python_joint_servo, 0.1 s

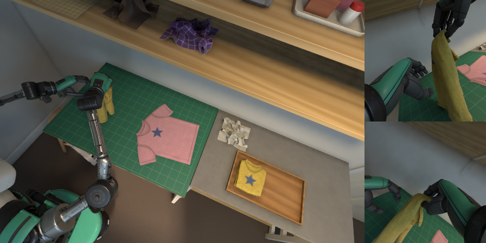R joints 137 41 -77 75 89 -59 25, 713 -133 318, 37 33 -87, 86 24 45, 0, tips 18 46 121, 21 62 125, 4 60 124, -13 56 122, -27 58 109. L joints 118 28 -68 89 58 -56 56, 701 -34 228, 37 -45 -81, -85 18 -49, 45, tips 15 -17 125, 21 -77 126, 4 -77 125, -13 -78 122, -27 -80 109. Torso joints 80. Base. Camera 325 -625 1007, 48 9 -87, 39 -91 12
right.servo_j([2.387, 0.709, -1.350, 1.305, 1.547, -1.030, 0.445])
right.gripper.move(0.000)
right.move_thumb(0.018, 0.046, 0.121)
right.move_index(0.021, 0.062, 0.125)
right.move_middle(0.004, 0.060, 0.124)
right.move_ring(-0.013, 0.056, 0.122)
right.move_little(-0.027, 0.058, 0.109)
left.servo_j([2.058, 0.495, -1.189, 1.547, 1.007, -0.970, 0.983])
left.gripper.move(0.045)
left.move_thumb(0.015, -0.017, 0.125)
left.move_index(0.021, -0.077, 0.126)
left.move_middle(0.004, -0.077, 0.125)
left.move_ring(-0.013, -0.078, 0.122)
left.move_little(-0.027, -0.080, 0.109)
torso.move(0.080)
base.move(0.000, 0.000, 0.000)

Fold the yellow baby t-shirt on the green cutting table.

right.servo_j([2.394, 0.707, -1.347, 1.303, 1.540, -1.032, 0.437])
right.move_thumb(0.018, 0.059, 0.115)
right.move_index(0.020, 0.048, 0.120)
right.move_middle(0.004, 0.055, 0.122)
right.move_ring(-0.013, 0.057, 0.122)
left.servo_j([2.057, 0.543, -1.150, 1.579, 1.085, -0.999, 0.969])
left.gripper.move(0.046)
left.move_thumb(0.015, -0.016, 0.125)
